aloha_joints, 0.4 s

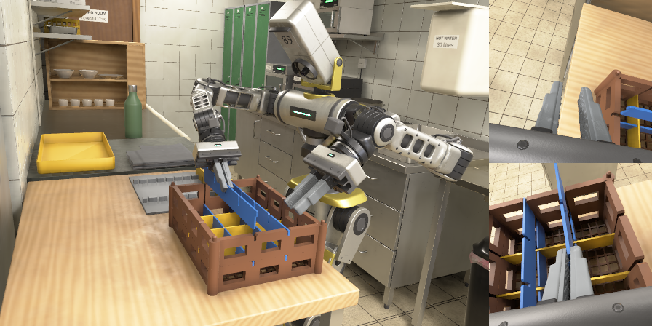R joints 99 5 -104 70 -55 31 -27, 533 175 169, 19 77 -62, 97 -24 0, 3. L joints 67 74 -49 87 -95 59 -4, 573 447 227, 75 -16 -64, -21 -98 0, 20. Torso joints 422. Base. Camera 1075 920 497, -60 -75 -28, -79 61 6
[1.177, 1.294, -0.853, 1.512, -1.650, 1.024, -0.063, 0.18, 1.736, 0.085, -1.822, 1.216, -0.966, 0.546, -0.466, 0.03, 0.422, 0.000, 0.000, 0.000]

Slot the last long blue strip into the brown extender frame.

[1.176, 1.295, -0.853, 1.512, -1.649, 1.023, -0.063, 0.18, 1.684, 0.074, -1.867, 1.208, -0.953, 0.485, -0.511, 0.00, 0.422, 0.000, 0.000, 0.000]
